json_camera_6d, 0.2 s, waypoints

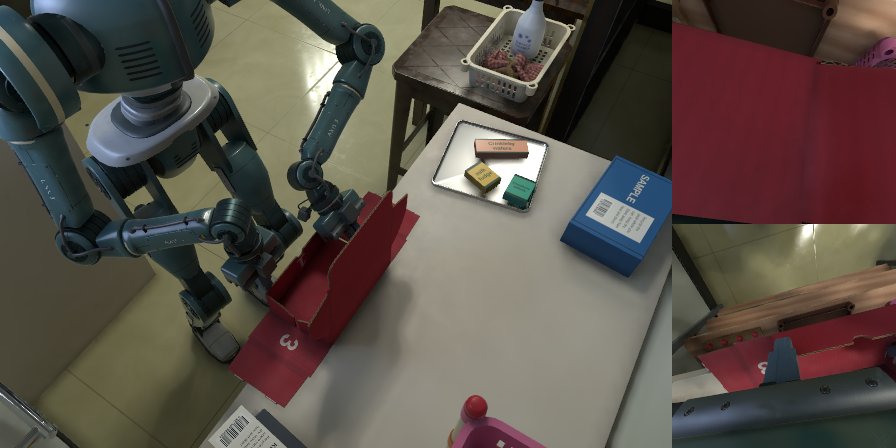R -137 120 1088, 19 60 78, 56 -72 42, 0. L 68 51 1186, 63 72 29, 57 -68 46, 2. Base. Camera 1734, -4 -58 -81
{"right": {"position": [-0.137, 0.120, 1.088], "rotation": [-0.810, -0.355, 0.467, 0.557, -0.716, 0.420], "gripper": 0.000}, "left": {"position": [0.068, 0.051, 1.186], "rotation": [-0.534, 0.127, 0.836, 0.565, -0.682, 0.464], "gripper": 0.002}, "base": [0.000, 0.000, 0.000]}

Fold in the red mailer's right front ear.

{"right": {"position": [-0.135, 0.121, 1.088], "rotation": [-0.810, -0.356, 0.466, 0.557, -0.716, 0.420], "gripper": 0.000}, "left": {"position": [0.069, 0.057, 1.198], "rotation": [-0.546, 0.107, 0.831, 0.570, -0.680, 0.462], "gripper": 0.000}, "base": [0.000, 0.000, 0.000]}
